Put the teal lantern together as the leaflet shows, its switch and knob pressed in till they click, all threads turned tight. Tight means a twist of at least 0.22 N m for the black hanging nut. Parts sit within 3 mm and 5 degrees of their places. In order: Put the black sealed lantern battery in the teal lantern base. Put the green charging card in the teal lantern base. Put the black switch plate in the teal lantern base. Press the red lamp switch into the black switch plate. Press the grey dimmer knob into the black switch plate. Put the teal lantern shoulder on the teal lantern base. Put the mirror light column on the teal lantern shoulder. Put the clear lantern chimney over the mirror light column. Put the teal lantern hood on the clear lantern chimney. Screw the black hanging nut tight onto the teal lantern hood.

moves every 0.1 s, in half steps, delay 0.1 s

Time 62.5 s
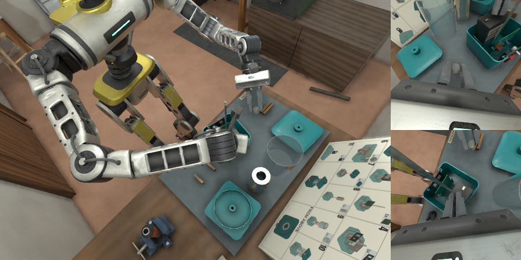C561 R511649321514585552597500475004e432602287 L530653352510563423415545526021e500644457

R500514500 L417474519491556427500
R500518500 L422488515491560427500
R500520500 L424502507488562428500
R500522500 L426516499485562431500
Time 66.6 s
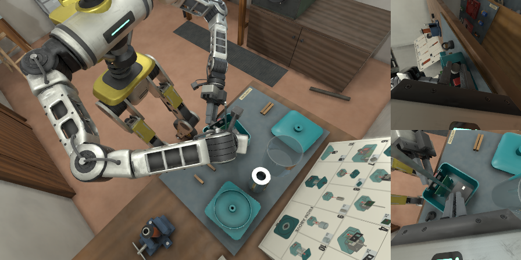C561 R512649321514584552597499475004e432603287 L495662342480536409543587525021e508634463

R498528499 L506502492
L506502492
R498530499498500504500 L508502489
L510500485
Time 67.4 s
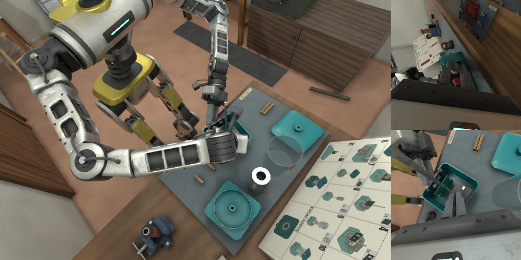C561 R512649321514584552597499475004e432603287 L495662341479537410543587526021e509634462

L508502489
L506502494
L504502497
L501500503
hold
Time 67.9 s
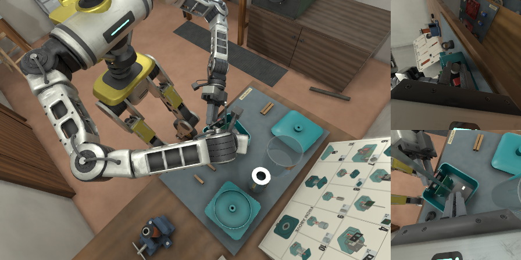C561 R512649321514584552597499475004e432603287 L495662341480537409543587526021e508634463

hold
hold
hold
L502502501500500500510
L503502499
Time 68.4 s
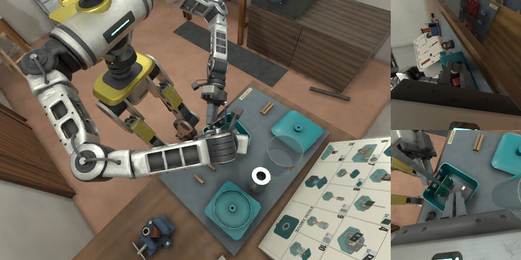C561 R512649321514584552597499475004e432603287 L495662341480537409543587526031e508634463

hold
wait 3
R498526499 L504500502
R498520499 L504498505
R496510498 L505496512
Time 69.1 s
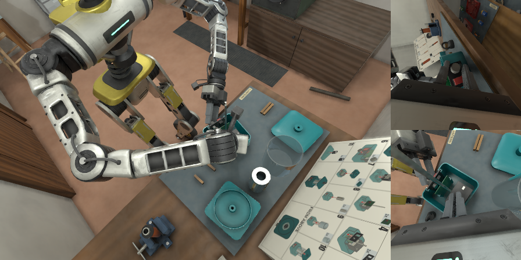C561 R512649321514584552597499475004e432603287 L496662342480537409543587526031e508634463

R497498496 L505494516
R498482490 L513490523502496505500
R501466480 L522484527501486514503
R501462469494496499500 L540478531503472529500
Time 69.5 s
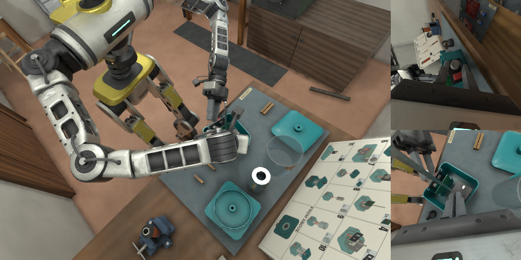C561 R512647320513585552597500475004e432600287 L498660346481537409539588528031e508631469

R499470459486492497509 L557476533507458542503
R498488449472486494500 L571476529508448554500
R493504442456480493511 L579478522507440560504
R490514438446476491500 L585482511507436563500
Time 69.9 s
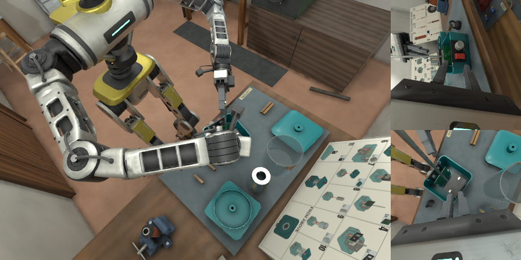C561 R511642310512592538598494484024e432594285 L512655353500538408496592538041e500635475

R489520435439474490510 L584486504509436564503
R490522434438472489500 L584494495509436564500
R492520434438470489507 L582498487507436563500
R492520434438470489500 L579500479507436563500
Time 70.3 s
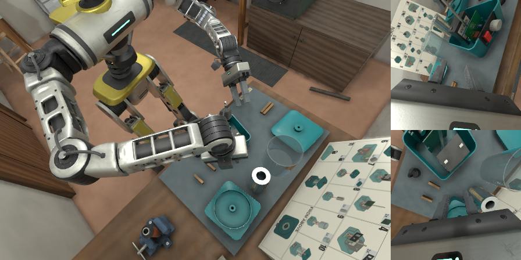C561 R509646295516599496598484510041e429590283 L530652353522549416438574527044e494646462

R493516437437472487500 L578502473509436564500
R494516435436472489500 L575506470509436564500
R493512437438472489500 L571508468508436561503
R495510445442472490500 L565510467508442557500
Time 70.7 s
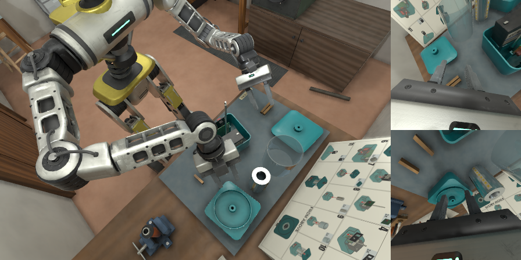C561 R507650281530585456591488539041e424589280 L547653347531568433406533490046e499647437

R496508452448476491500 L555508468507450551500e541460418
R498506465464482492500 L539504478505462537500e542456455
R498502478478490495500 L524502488504476522500e534466479
R498502490488496498500 L512500495502488510500e517482493
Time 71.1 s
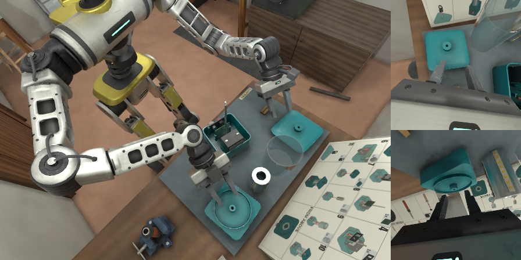C561 R506651272544564437583498556041e421591279 L558655342526581447409502459047e507639425

L505500498
hold
hold
hold
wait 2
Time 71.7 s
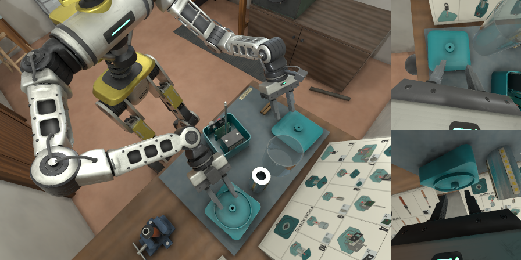C561 R506651271544562435583500556041e421591279 L559655341525582448410500456047e508638425

L499500502
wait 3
R501502498
R505506496
R507514490
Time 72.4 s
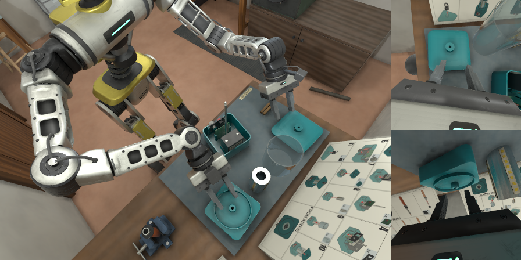C561 R506652271544562435583500556041e421591279 L559655342525582448410500456047e508638425

R509520487
R510524485
R509526487e509506505
R505518491
